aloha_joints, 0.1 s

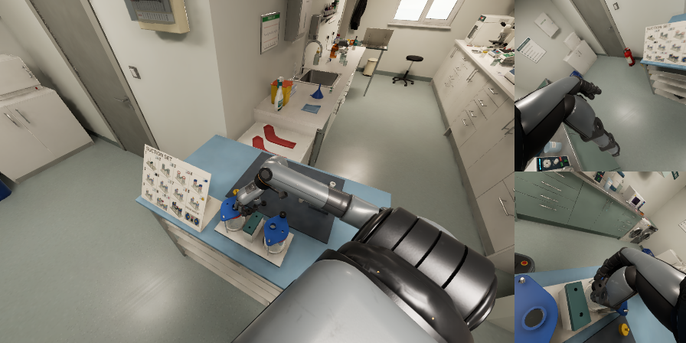R joints -4 49 -10 113 74 -70 -49, 457 -272 201, -1 0 -100, 37 93 0, 19, tips 16 27 123, 25 63 125, 6 63 125, -14 43 56. L joints -24 71 65 127 90 -97 16, 379 482 598, -1 0 -100, -100 0 1, 96, tips 17 13 122, 29 -106 123, 6 -107 125, -18 -107 121. Torso joints 928. Base. Head -38 45. Camera 123 -50 824, 55 -44 -71, -62 -79 0
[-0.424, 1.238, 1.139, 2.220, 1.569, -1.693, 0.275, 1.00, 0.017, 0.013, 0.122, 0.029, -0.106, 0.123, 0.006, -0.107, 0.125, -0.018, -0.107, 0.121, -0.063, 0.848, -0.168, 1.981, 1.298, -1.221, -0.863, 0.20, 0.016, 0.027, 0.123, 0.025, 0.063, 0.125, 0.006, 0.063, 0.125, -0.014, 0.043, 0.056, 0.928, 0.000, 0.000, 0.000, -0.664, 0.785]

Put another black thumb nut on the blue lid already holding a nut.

[-0.423, 1.248, 1.125, 2.212, 1.564, -1.681, 0.277, 1.00, 0.017, 0.013, 0.122, 0.029, -0.106, 0.123, 0.006, -0.107, 0.125, -0.018, -0.107, 0.121, -0.051, 0.845, -0.175, 1.967, 1.297, -1.222, -0.865, 0.04, 0.018, 0.044, 0.119, 0.024, 0.054, 0.122, 0.006, 0.055, 0.122, -0.013, 0.043, 0.057, 0.928, -0.051, 0.000, 0.000, -0.663, 0.785]
